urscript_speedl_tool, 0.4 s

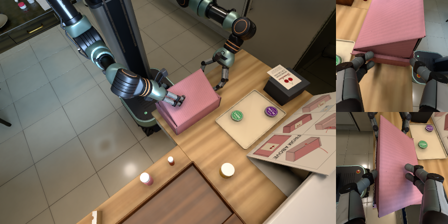R -36 598 416, 61 74 30, 55 -12 -82, 60, tips 0 -40 145, 12 35 146, -12 38 146. L 103 644 506, -55 74 -40, -64 -6 77, 78, tips 0 48 145, 12 -47 146, -12 -47 146. Base. Camera 731, -10 87 49, 99 11 0

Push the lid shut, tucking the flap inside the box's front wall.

speedl(in_tool([-0.035, -0.029, 0.039, -0.37, 0.00, -0.35]), a=5) # right
rq_move(130) # right
set_thumb([0.000, -0.006, 0.000]) # right
set_index([0.000, 0.006, 0.000]) # right
set_middle([0.000, 0.003, 0.000]) # right
speedl(in_tool([0.000, 0.000, 0.000, 0.00, 0.00, 0.00]), a=5) # left
rq_move(92) # left
set_thumb([0.000, 0.000, 0.000]) # left
set_index([0.000, 0.000, 0.000]) # left
set_middle([0.000, 0.000, 0.000]) # left
set_base([0.000, 0.000, 0.000])
